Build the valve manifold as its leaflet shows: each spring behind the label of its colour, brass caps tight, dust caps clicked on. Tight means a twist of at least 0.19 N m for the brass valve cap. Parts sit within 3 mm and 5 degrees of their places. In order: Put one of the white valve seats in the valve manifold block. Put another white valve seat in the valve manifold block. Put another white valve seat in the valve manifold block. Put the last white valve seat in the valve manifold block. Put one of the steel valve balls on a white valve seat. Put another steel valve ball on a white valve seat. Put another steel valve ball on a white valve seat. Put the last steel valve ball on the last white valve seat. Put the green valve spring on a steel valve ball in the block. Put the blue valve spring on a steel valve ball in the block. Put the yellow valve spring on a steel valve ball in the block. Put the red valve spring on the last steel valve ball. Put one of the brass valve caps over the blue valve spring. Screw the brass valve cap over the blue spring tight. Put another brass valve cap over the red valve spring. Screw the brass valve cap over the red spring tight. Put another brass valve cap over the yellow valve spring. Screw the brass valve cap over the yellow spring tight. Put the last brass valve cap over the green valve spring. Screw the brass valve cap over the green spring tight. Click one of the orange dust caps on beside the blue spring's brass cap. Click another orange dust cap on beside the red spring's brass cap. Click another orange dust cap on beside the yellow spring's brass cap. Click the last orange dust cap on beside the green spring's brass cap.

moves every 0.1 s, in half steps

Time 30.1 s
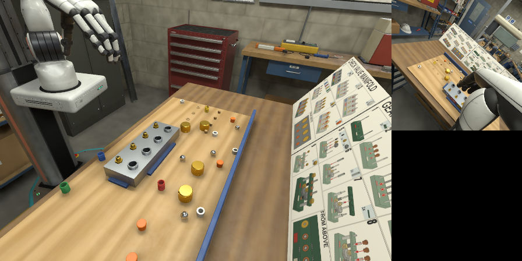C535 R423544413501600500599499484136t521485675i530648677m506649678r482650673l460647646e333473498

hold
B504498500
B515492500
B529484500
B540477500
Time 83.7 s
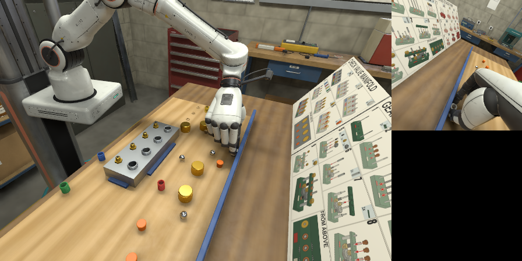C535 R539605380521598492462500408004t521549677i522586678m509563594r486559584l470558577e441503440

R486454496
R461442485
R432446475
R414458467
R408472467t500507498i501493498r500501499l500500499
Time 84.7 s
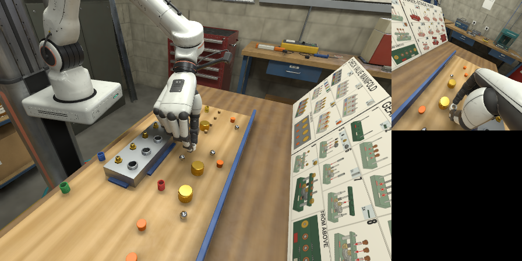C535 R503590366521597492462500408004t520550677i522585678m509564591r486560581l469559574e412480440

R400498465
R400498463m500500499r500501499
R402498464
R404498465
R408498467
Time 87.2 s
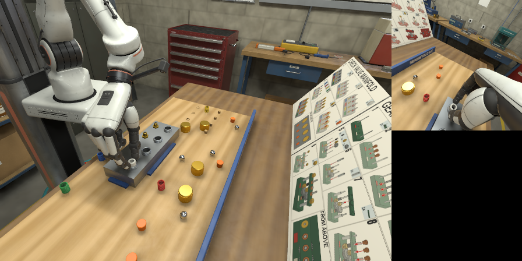C535 R463593350521597492463500407006t520547677i523587678m509563594r486559583l469558575e392473442

Rt500498500i499503500
R500496500t500496500i500504500
R500486500501500503500t501495500m500500503r500499503l500499502
R501476498503500508500t501497500i500501500m499501505l500500504
R503466499507500518500m499502505l500499505
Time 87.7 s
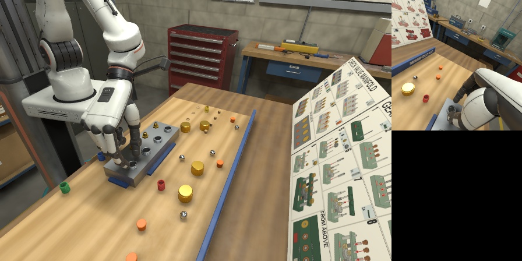C535 R463591350518598492463500407014t521542677i523591678m509563597r486558586l469557577e391473442

R507464499510500526500i499499500m500500503r500500503l500500504
R509468500511500524500t500500499m500500503l501500502
R506482501509500519500m500500503r500500503l501500502
R502490501m500500503r500500503l501500502
Rr500500503
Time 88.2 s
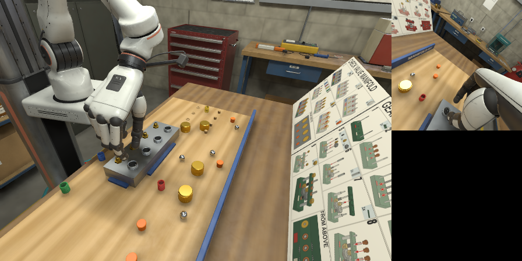C535 R464584351500600500463500407013t521542676i522590678m509564602r486558590l469557582e397475439

R497498501500500500500m500499502r500500503l500499502
hold
Rr500499502
Rt500494502i500509502m499500506l501500500
Rt500477504i499527503m498501528r500500501
Rt500460502i507544501m497529559
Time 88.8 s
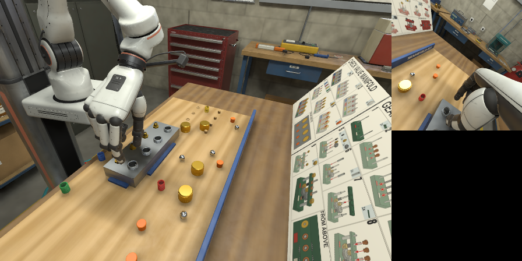C535 R463584351500600500463500407026t521534679i522602681m508561614r486557594l470556584e397475439

Rt501456498i507538499m498576564
Rt501467496i509528496m500574541l500500501
Rt500480496i507516496m503549512
Rm503522501
Rm502512500
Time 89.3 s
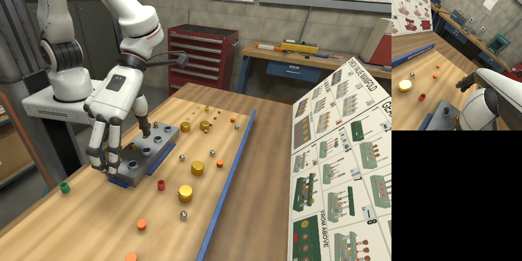C535 R463584351500600500463500407136t521485675i533645678m509645678r486557594l470556585e397475439

Rm500507500
R503498503t500502501i500499500m500497500
R519498511500502500500t500508502i500494500m500490500
R540498517500506500500t500511501i500491499m500489499
R566500529500512500500t500513501m500489500
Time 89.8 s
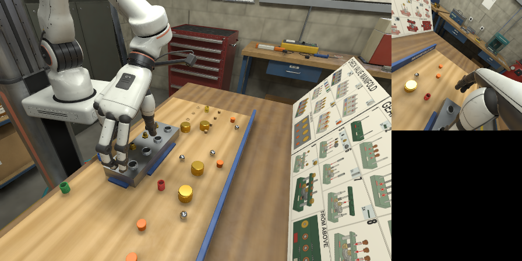C535 R470584353500600500460500408123t521493677i533636678m509638678r486557594l470556585e399476439

R584500537500514500500i500492499m500488500
R593500542500514500500i500489500m500488500
R595500543500514500500i500487500m500488500
R595500541500514500500t500501498i500488500m500488500
R595500541501514498500t500507499i500488500m500488500
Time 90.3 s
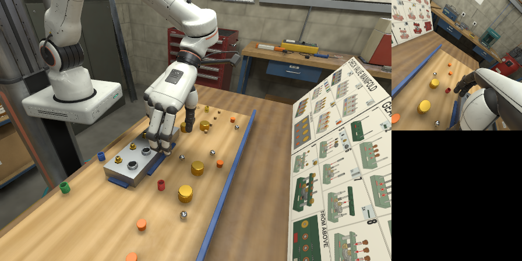C535 R495584365500600499447499415096t521502677i533619678m509619678r486557594l470556585e418484436

R595500543503514499500t500509499i500488500m500488500
R593502542503514499500t500510500i500488500m500488500
R592510540501514498500t500511500i500488500m500488500
R584518537501514498500t500512500i500488500m500488500
R559526525501510498500t500511500i500488500m500488500
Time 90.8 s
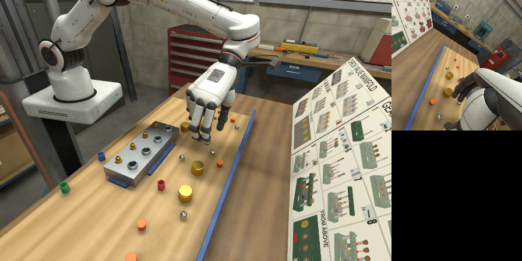C535 R519587376499600500436499423059t521519677i533599678m509600678r486557594l470556585e438502435

R531530513501506498500t500511500i500488500m500488500
R511518505t500511500i500489500m500489500
R503504499t500512500i500495500m500495500
Rt500512500i500497500m500496500
R496498498t500512500
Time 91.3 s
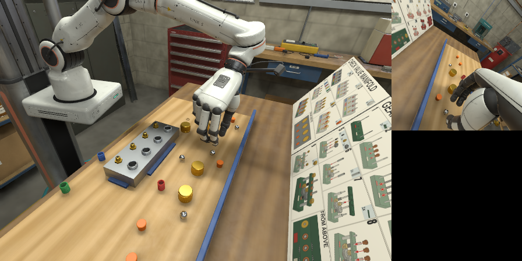C535 R522590377500600500435500424032t521535677i533588678m509588678r486557594l470556585e443507435

Rt500504500m500499500
Rt501507498i500495499m500496498r500500498l501500498
Rt500503500i500499500m500500499r500499500l501500500
Rt500504500m500501500
Rt499502501r500500501l500500501
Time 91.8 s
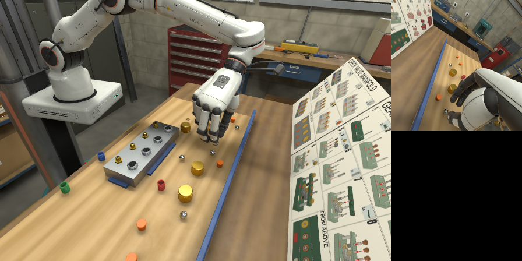C535 R522590377500600500435500424020t522544676i533585678m509586677r486557594l470556585e443507435

Rt500505499i500498500m500498500r500501499l500500499
Rt501511497i499495498m500494498r500500496l500500496
Rt500501500i500501500m500501500r499500500l500499500
R497504501t499497501m500503501r500500501l500500501
R499524502i501504501
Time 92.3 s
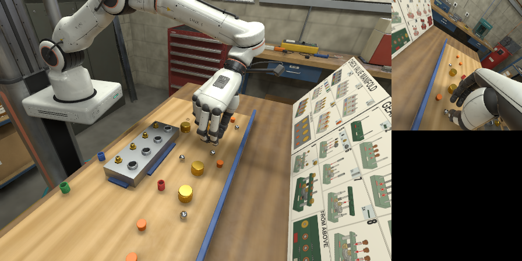C535 R522591377500600500435500424017t521548676i533586678m509586678r486557593l470555584e443507435

R498544504
R499552502
R497550501
R497536501
R497520501t500503500i500497500m500497500
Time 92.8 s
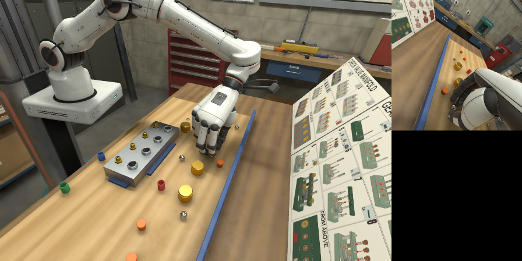C535 R522604377500600500435500424019t521547676i534586678m509587678r486557593l470556584e445511435

R497508501t500505500i500496500m500495500
Ri500495500m500495500
Rt500504500i500495500m500495500
Rt500499500i500495500m500495500
Rt500501500i500499500m500499500
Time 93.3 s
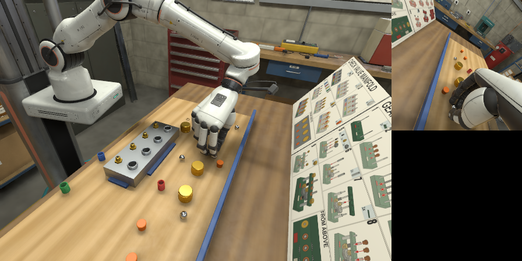C535 R522604377500600500435500424009t521549677i534580678m509580678r486557593l470556584e445511435

Rt501506498i499499499m500499499r500500499l501500499
Rt501512497i499498499m500498498r500500496l501500496
Rt501512496i499496498m500496497
R497494501i499494498r500500496l501501496
R496478500500498500500t501510497i499493497m500496498r500500496l501501496
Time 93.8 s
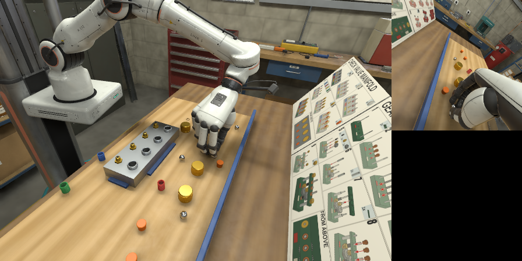C535 R522604377500600500435500424004t521555675i534581678m509579676r486557589l470556580e445511435

R489460504500494500500t501508498r500500496
R467446516500490500500t500502500i499497499m500498500r499501496l500501497
R442444529500484500500t500499501r499501496l500501497
R423456537500482500500t500501500l500501497
R417470540500482500500t500498502i501500502m500498502r500500510l500498509
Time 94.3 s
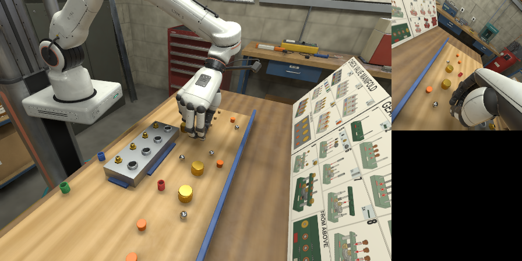C535 R509592383501600500445500416000t522560675i533577676m509576676r486557583l470558575e432493440

R414482543500484500500t499498502
R410486542499484502500t500499502i501498501m500497501
R429492533501486503500t500501500i500499500m500499500r500500502
R465496515t501506498i499496499m500497499r500500498l501500498
R491500505t501510496i499495498m499495497r500500496l501500496
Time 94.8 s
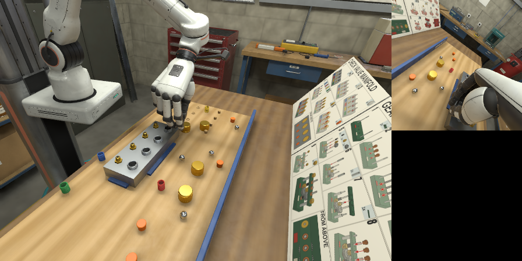C535 R492590391501600500455501411000t522559676i533575678m509574678r486557593l470556584e413479446

Rt501510497i499494498m499494497r500500496l501501496
R503498497500500500500i499496499m499495498r500500497
R519496486t500501499i499501499m500501499r499500500l501500500
R541498476499502502500t500491500i500507500m501509500r500500503l500500502
R568500464t500486501i501510501m501512500
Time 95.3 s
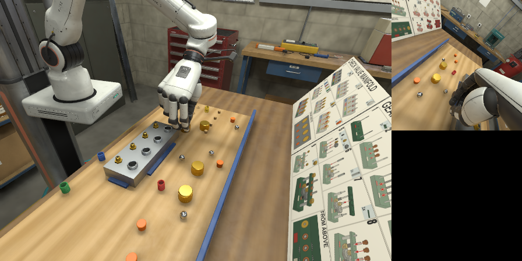C535 R499590387500600500454500411000t521556675i533578677m509578677r486557591l470556582e417482445

R582500457500504500500i501511501m500511501r500500503l500500503
R586500452m500506501
R576502456499504497500l500499502
R558504466
R537504479
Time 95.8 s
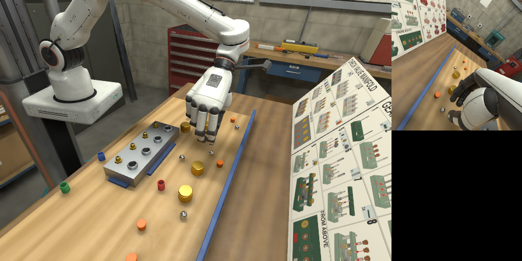C535 R518590378499600500452500412019t522547677i534587678m509586678r486557594l469555585e435497438

R517502490499500497500
hold
hold
hold
hold
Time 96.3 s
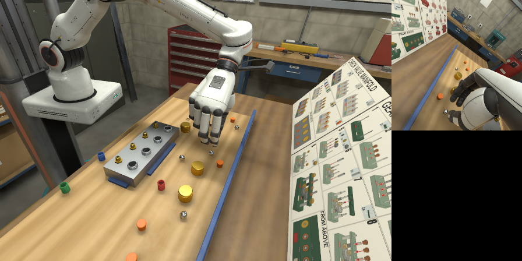C535 R520591376500600500452500412019t522546677i534587678m509586678r486557594l469555585e437499437

R498520499
R496544498
R496556498
R497552501
R497536501500500500500
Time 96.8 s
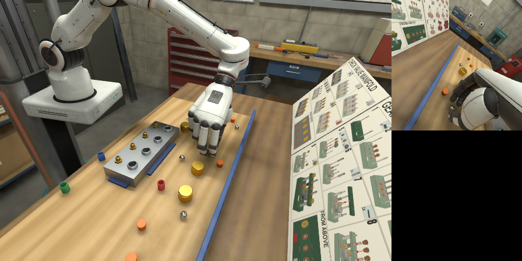C535 R520603376500600500452500413019t522546677i534587678m509586678r486557594l469555585e439502436

R497522501t500504500i500497500m500497500
R497508501t500506500i500495500m500495500
R497502501t500506500i500495500m500495500
R498502499t500506500i500494500m500495500
R498502499t500503500i500494500m500495500
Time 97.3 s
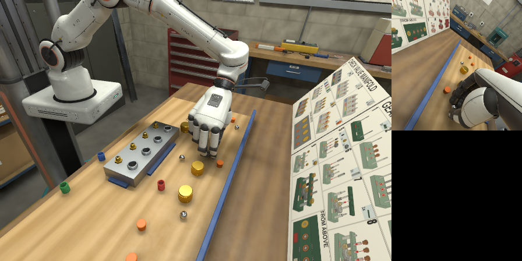C535 R521604376500600500452500412009t521550678i534581679m509581678r486557594l469555585e440503436

Rt500503499i499499500m500499500
Rt501507497i499499498m500498498r500500499l501500499
Rt501512496i499497498m499496497r500500496l501501496
Rt501514496i499495498m499495497
Rr500500496l501501496
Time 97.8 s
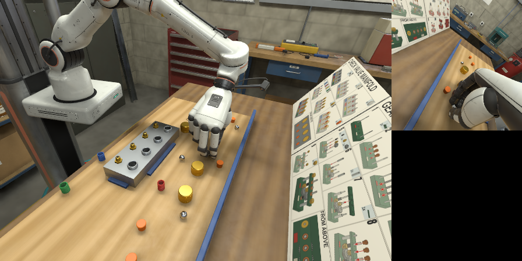C535 R521605376500600500452500412007t521552677i534581678m508580677r486557590l470556582e440503436

Rr500500496l501501496
Rt501511497i498494498r500501496
Rr500501496l500501497
Rr500501496l500501497
hold
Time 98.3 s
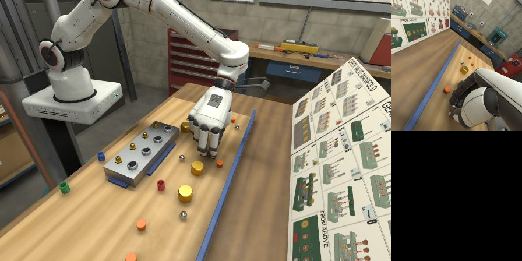C535 R520605376500600500452500412006t521553677i534581678m508580677r486558584l470558576e440503436

Rr500501496l500501497
hold
hold
Rr499502499l500501498
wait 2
Rr500502499
hold
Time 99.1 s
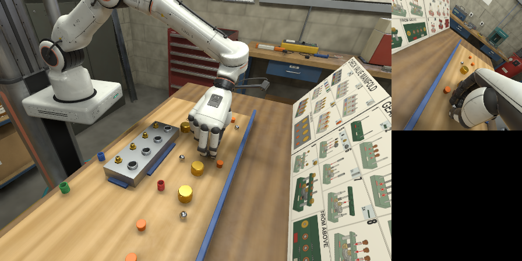C535 R520605376500600500452500412006t521553677i534581678m508580677r486561579l469560572e440503436

R497500501
R497494501
R497488501
R496478500
R495472502
R489466504
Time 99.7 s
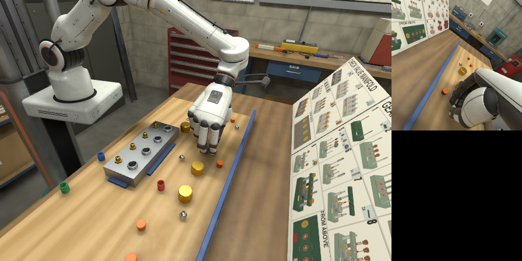C535 R520602376500600500452500413006t521553677i534581678m508580677r486561579l469560572e438501437

R487466505
R492476503
Rt500511497i499493498m500496499
hold
hold
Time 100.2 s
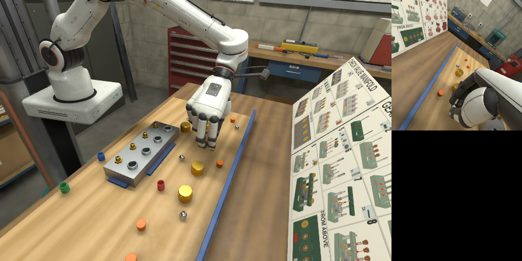C535 R519597377500600500452500413006t521553677i534580678m508580678r486561579l469560572e437499437

R487482505
R475468513
R447466527
R422478540
R410486546
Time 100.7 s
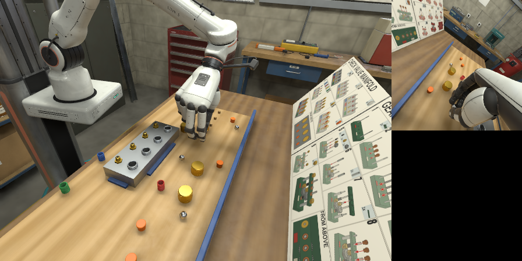C535 R508591382500600500452500412006t521553677i534580678m508580678r486561579l469560572e427489441

R410490548
R408494547501500503500
R411496544
R430498535
R453500523
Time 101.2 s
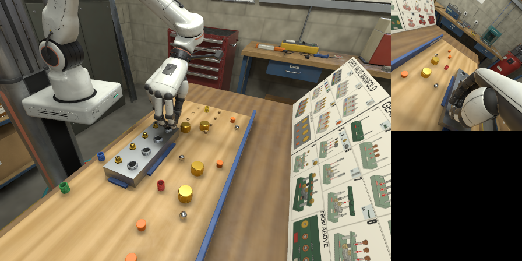C535 R486590394501600499452500412006t521553677i534580678m508580678r486561579l469560572e408477448

R476500511
hold
hold
hold
hold
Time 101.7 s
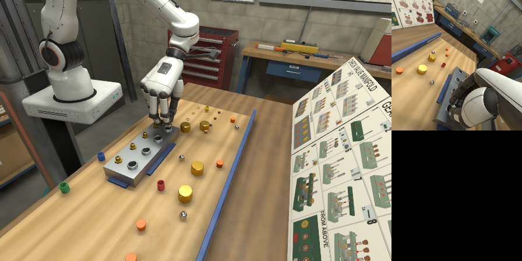C535 R483590395500600500452500412006t521553677i534580678m508580678r486561579l469560572e406476449

hold
R497506501
R497512501
R498512499
R498508499t501508497i499495498m500496498
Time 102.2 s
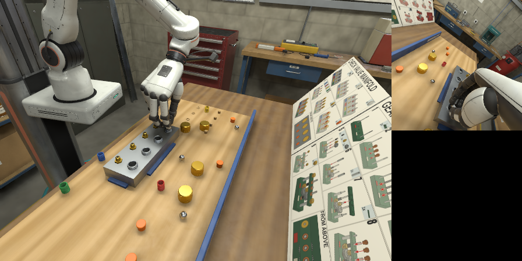C535 R483592395500600500452500412006t521553677i534580678m508580678r486561579l469560572e407477448

R498506499t500503499i500498499m500499499
Rt500499500i500501500m500501500
Rt500499500i500502500m500502500
Rt500498500i500502500m500502500
Rt500496500i500504500m500504500r500499502l500499502
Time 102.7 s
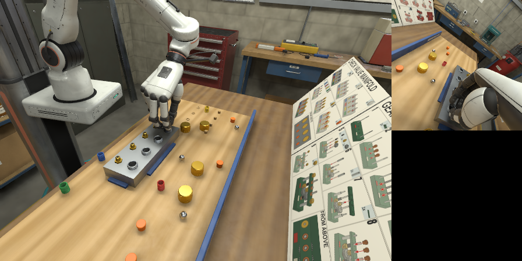C535 R483593395500600500452500412010t520551677i534582678m508583678r486561579l469560572e408477448

Rt500495500i500505500m500505500r500500505
Rt501496500i499504500r500499506l501497507
R502496501r500495506l502496506
R513486506m501500500r500496506l501498507
R534478512500498500500r499500505l501499505
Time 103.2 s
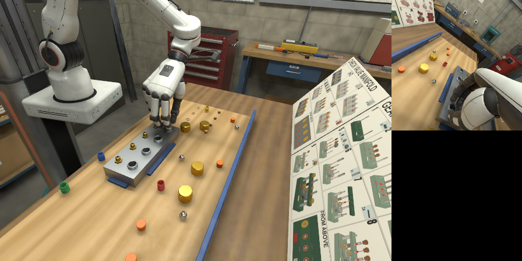C535 R485591396500600500452500412019t521546677i533587678m509587678r486557589l470556581e408477448

R566482520500496500500r500501505l500501504
R590490528500496500500r500500503l500500503
R603496534500496500500r500499502
R603498534501494498500r500500501
R602498531501494498500r500500501
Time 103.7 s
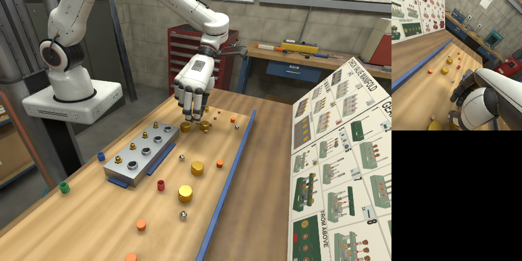C535 R507589403499600500455499411019t521546677i533587678m509587678r486557593l469556584e424486449

R602498531501494498500l501500500
R606500533
R604500532500494496500
R592502529
R586500524500494496500
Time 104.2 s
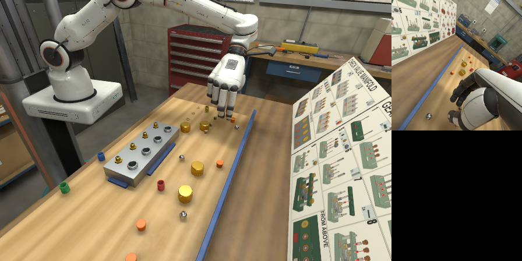C535 R535589412499600500459499409019t521546677i533587678m509587678r486557594l470556584e444504452

R572504520
R556506516501496498500
R532506507
hold
R500498500
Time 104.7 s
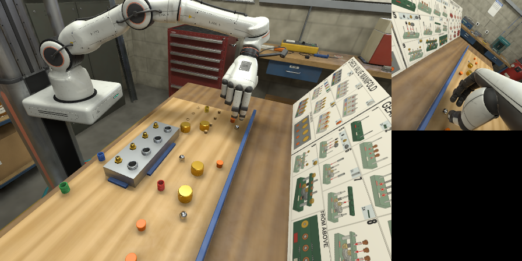C535 R547591416499600500461499408019t521546677i533587678m509587678r486557594l470556584e453519453

hold
hold
hold
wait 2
R497498497
hold
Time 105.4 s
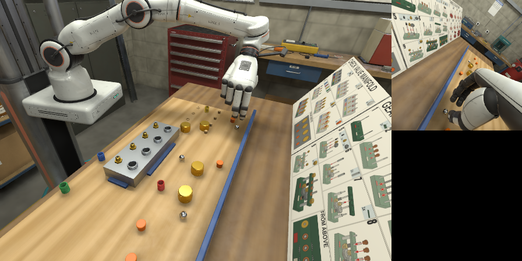C535 R548591416500600500461500408019t521546677i533587678m509587678r486557594l470556584e453518453

R496498498
hold
hold
R496522498
R496544498
